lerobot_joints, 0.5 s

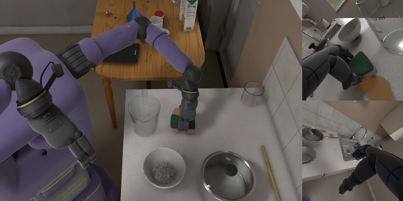R joints 133 4 -71 83 -92 109 -101, 413 30 430, 0 0 -100, 100 0 0, 83, tips 17 -11 104, 26 92 107, 7 92 107. L joints -34 86 31 103 113 -56 -51, 411 457 48, 1 0 -100, -63 78 -1, 43, tips 16 -9 106, 26 -67 107, 7 -67 107. Torso joints 345. Camera 738 -64 968, -42 44 -79, 72 69 0
{"right_j1.pos": 132.8, "right_j2.pos": 4.2, "right_j3.pos": -70.8, "right_j4.pos": 83.3, "right_j5.pos": -92.2, "right_j6.pos": 109.0, "right_j7.pos": -101.3, "right_grip.pos": 100, "right_thumb_x.pos": 16.7, "right_thumb_y.pos": -10.8, "right_thumb_z.pos": 104.2, "right_index_x.pos": 26.3, "right_index_y.pos": 91.7, "right_index_z.pos": 106.6, "right_middle_x.pos": 7.2, "right_middle_y.pos": 91.7, "right_middle_z.pos": 106.6, "left_j1.pos": -34.0, "left_j2.pos": 86.0, "left_j3.pos": 31.4, "left_j4.pos": 102.8, "left_j5.pos": 113.2, "left_j6.pos": -55.5, "left_j7.pos": -51.2, "left_grip.pos": 51, "left_thumb_x.pos": 16.4, "left_thumb_y.pos": -8.9, "left_thumb_z.pos": 105.9, "left_index_x.pos": 26.3, "left_index_y.pos": -67.0, "left_index_z.pos": 107.1, "left_middle_x.pos": 7.2, "left_middle_y.pos": -67.0, "left_middle_z.pos": 107.1, "t1.pos": 345.3}

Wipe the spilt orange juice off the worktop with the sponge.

{"right_j1.pos": 132.8, "right_j2.pos": 4.2, "right_j3.pos": -70.8, "right_j4.pos": 83.3, "right_j5.pos": -92.2, "right_j6.pos": 109.0, "right_j7.pos": -101.3, "right_grip.pos": 100, "right_thumb_x.pos": 16.7, "right_thumb_y.pos": -10.8, "right_thumb_z.pos": 104.2, "right_index_x.pos": 26.3, "right_index_y.pos": 91.7, "right_index_z.pos": 106.6, "right_middle_x.pos": 7.2, "right_middle_y.pos": 91.7, "right_middle_z.pos": 106.6, "left_j1.pos": -34.6, "left_j2.pos": 86.9, "left_j3.pos": 29.8, "left_j4.pos": 102.2, "left_j5.pos": 114.4, "left_j6.pos": -53.5, "left_j7.pos": -52.5, "left_grip.pos": 33, "left_thumb_x.pos": 17.3, "left_thumb_y.pos": -15.8, "left_thumb_z.pos": 105.1, "left_index_x.pos": 26.3, "left_index_y.pos": -63.3, "left_index_z.pos": 106.1, "left_middle_x.pos": 7.2, "left_middle_y.pos": -63.9, "left_middle_z.pos": 106.8, "t1.pos": 345.3}
